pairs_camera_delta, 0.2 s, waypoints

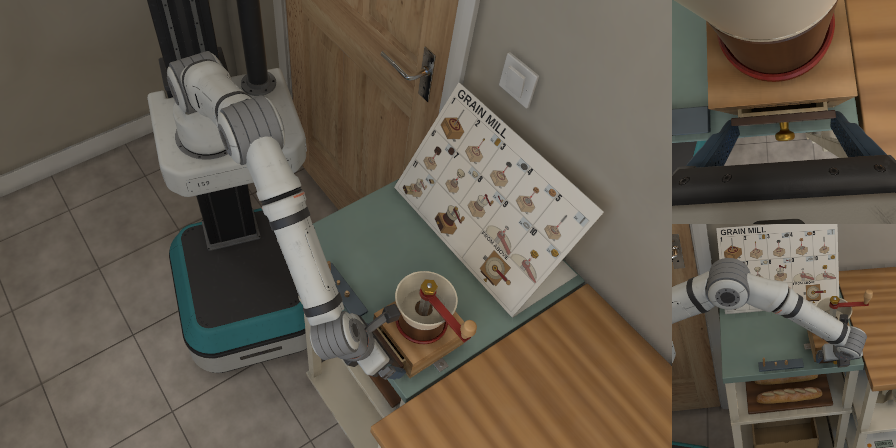R 92 250 1280, 42 28 86, 54 69 -49, 103. Base. Camera 1224, 0 -58 -81

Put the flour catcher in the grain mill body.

position x=+6 y=-2 z=+3 rotation rx=+0.2 ry=-0.1 rz=-0.1 grip=-10 | base forward=+0 left=+0 turn_left=+0.0
